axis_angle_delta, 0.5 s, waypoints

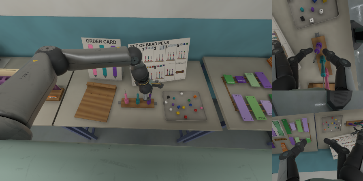R 392 -502 537, 0 0 -100, 0 100 0, 48, tips 0 -40 145, 23 102 129, 0 25 147, -23 102 129. L 479 -69 127, 1 -29 -96, -95 30 -11, 27, tips 0 23 144, 23 -100 131, 0 -22 146, -23 -99 132. Base. Head 2 59. Camera 123 0 762, 52 2 -86, 4 -100 0

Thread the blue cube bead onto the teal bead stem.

right rotation: -0.38 -0.92 0.06 0.1; gripper: 2.0; thumb: 0.0 1.5 -0.2; index: 0.0 -0.2 0.2; middle: 0.0 -1.5 -0.3; ring: 0.0 -0.2 0.2
left position: 0.0 0.0 0.0; gripper: 2.7; thumb: 0.0 0.0 0.0; index: 0.0 -0.2 -0.2; ring: 0.0 -0.3 -0.3
base: 0.0 0.0 0.0
